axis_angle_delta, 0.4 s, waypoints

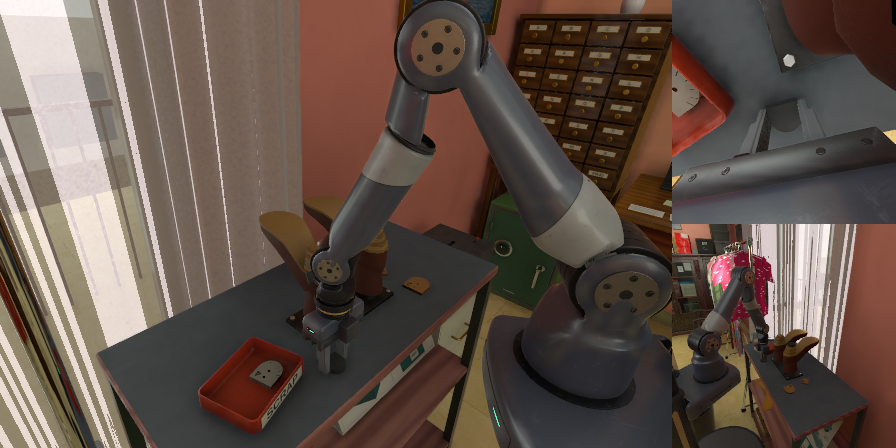R 434 -38 14, 0 0 -100, -55 -83 0, 36. Camera 351 488 570, 14 -88 -45, -98 -17 3

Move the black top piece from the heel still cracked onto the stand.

position: 0.0 0.0 -0.2; rotation: 0.07 0.95 0.30 0.1; gripper: 4.9
